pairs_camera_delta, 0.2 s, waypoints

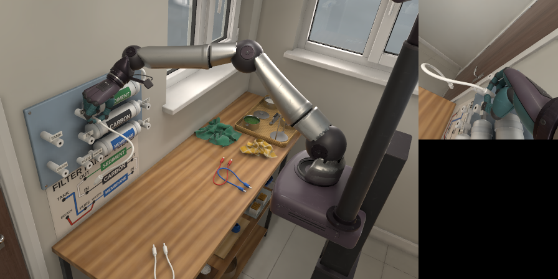R -351 -50 1098, -35 84 41, -51 20 -84, 3, tips 17 33 107, 19 57 108, 6 45 62, -10 43 55, -22 42 50. Camera 1108, 9 -82 -57

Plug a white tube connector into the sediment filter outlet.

position x=-4 y=-1 z=+2 rotation rx=+0.8 ry=+0.0 rz=+0.2 grip=-3 thumb thumb_x=+0 thumb_y=+8 thumb_z=-4 index index_x=+3 index_y=-12 index_z=-8 middle middle_x=+0 middle_y=-1 middle_z=+1 ring ring_x=+0 ring_y=+0 ring_z=+0 little little_x=+1 little_y=-1 little_z=+0
